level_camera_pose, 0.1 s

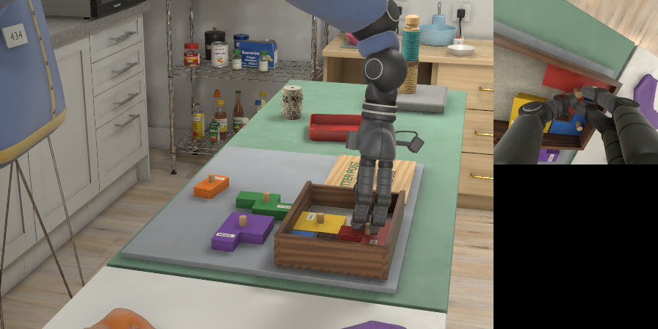R 208 557 1266, -11 97 -20, 4 -20 -98, 0, tips 0 -9 176, 15 19 178, -15 5 176. Camera 643, 0 34 94, 100 0 0
R552639567489597480504480402000t500500500i500500500m500500500

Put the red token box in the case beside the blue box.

R552642567489597480504480402001t500506497i500493498m500499500
